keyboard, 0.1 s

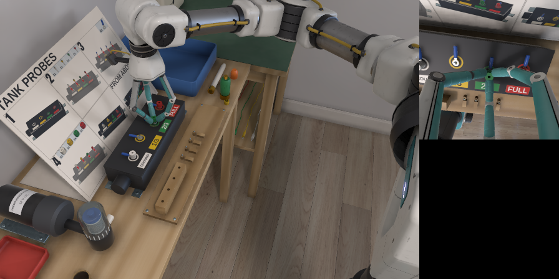R -137 660 686, 0 100 0, 65 0 76, 9, tips 0 -11 199, 9 6 199, -9 6 199. Base. Camera 741, 1 73 68, 100 -1 0

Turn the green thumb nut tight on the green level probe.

> a1 f1 w1 q12 x9 thumb 0 -7 3 index 8 5 4 middle -7 5 4
